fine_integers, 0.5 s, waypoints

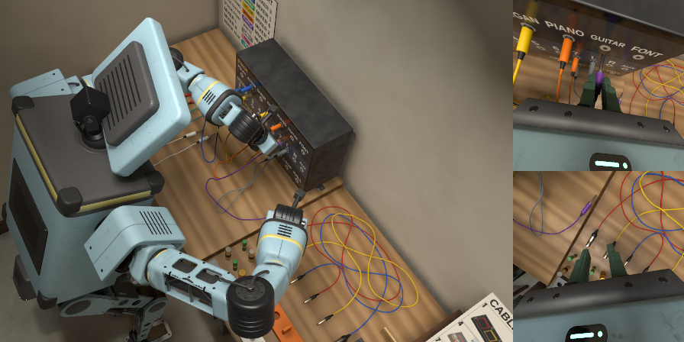R 474 -306 176, 26 27 -93, 70 -71 -1, 30. L 591 -71 221, 58 0 -82, 1 -100 0, 12. Base. Camera -11 -792 1519, 32 43 -84, 84 -53 5
47365,-30559,17557,-27184,-11142,-5211,2981,59100,-7079,22079,-29933,-178,-9489,1229,0,0,0

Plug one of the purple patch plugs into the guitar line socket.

47367,-30549,17563,-27185,-11143,-5211,2980,61502,-7060,22029,-29994,-193,-9322,0,-3,2,0
